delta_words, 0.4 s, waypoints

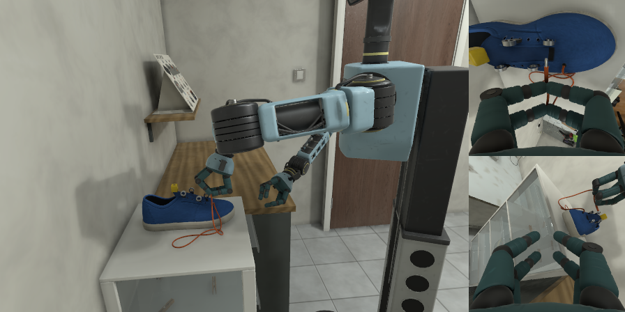R 96 491 923, -65 31 -69, -59 -78 21, 19, tips 19 -18 131, 19 18 131, -19 18 131, -19 -18 131. L -95 393 776, -38 89 -25, 91 41 9, 0, tips 19 5 109, 19 -7 109, -19 -6 110, -19 6 110. Base. Camera 500, -2 33 95, 100 5 0

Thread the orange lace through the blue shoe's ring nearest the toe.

R right 0t500500500i500499500m500499500r500501500 L down 5 away 2 tipaway 0t500493494i500511491m500512490r500488490 B500500500
